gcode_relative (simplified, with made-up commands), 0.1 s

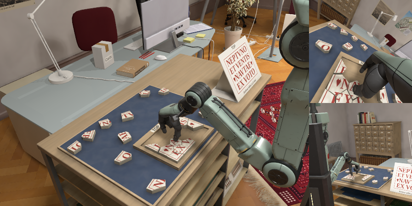R 463 -141 71, 1 1 -100, 83 -56 0, 29, tips 20 23 148, 19 90 150, 8 52 90, -13 48 80. Base. Camera 239 681 777, 27 -79 -55, -96 -29 -5

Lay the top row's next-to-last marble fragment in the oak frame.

G91 G1 X21.1 Y-4.4 Z2.4 A0.0 B-0.1 C-1.4 S37.1
